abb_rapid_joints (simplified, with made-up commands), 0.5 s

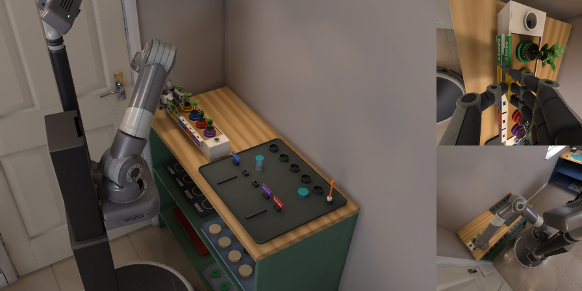R joints -31 36 48 105 -83 66 86, 380 511 119, 45 7 -89, 88 13 45, 2, tips 0 -15 175, 30 9 178, 0 10 178, -30 11 178. Torso joints 742. Base. Camera -47 -1231 1309, 27 73 -62, 94 -35 0
MoveAbsJ [-31.3,35.5,48.0,104.6,-83.0,66.4,85.9], v10, fine, tool0;
g_MoveTo 1.5;
Set_thumb [0.0,-15.1,175.0];
Set_index [30.3,9.4,178.3];
Set_middle [0.0,9.8,178.3];
Set_ring [-30.3,10.7,177.9];
Set_torso [741.8];
Set_base [0.0,0.0,0.0];

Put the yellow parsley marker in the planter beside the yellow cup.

MoveAbsJ [-31.5,36.3,47.4,104.4,-83.6,66.0,86.3], v20, fine, tool0;
g_MoveTo 0.0;
Set_thumb [0.0,-8.2,172.4];
Set_index [30.3,4.2,176.2];
Set_middle [0.0,4.7,176.4];
Set_ring [-30.3,8.6,176.8];
